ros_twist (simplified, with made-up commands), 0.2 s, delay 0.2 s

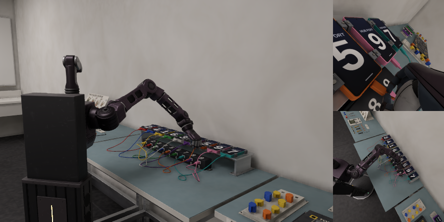R 379 -557 91, 1 0 -100, -57 -82 -1, 0, tips 14 30 90, 16 44 91, 6 37 55, -8 34 50, -18 33 45. Base. Camera -1143 -647 569, 97 17 -17, 17 -99 1

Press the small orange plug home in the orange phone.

twist: {linear: {x: 0.021, y: -0.001, z: -0.001}, angular: {x: 0.00, y: 0.00, z: 0.00}}
gripper: {position: 0.000}
thumb: {thumb_x: 0.003, thumb_y: 0.022, thumb_z: -0.011}
index: {index_x: 0.005, index_y: -0.016, index_z: -0.011}
middle: {middle_x: 0.000, middle_y: 0.000, middle_z: 0.000}
ring: {ring_x: 0.000, ring_y: 0.005, ring_z: -0.006}
little: {little_x: -0.002, little_y: 0.005, little_z: -0.003}
cmd_vel: {linear: {x: -0.001, y: 0.000}, angular: {z: 0.00}}
